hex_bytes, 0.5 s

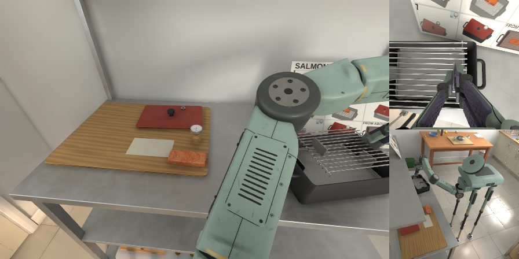R 496 307 357, -6 93 37, 99 1 13, 3. Base. Head 6 38. Camera 458, 0 62 79, 100 0 0

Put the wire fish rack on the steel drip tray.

7428099D786A7F180BFFF800800800800800
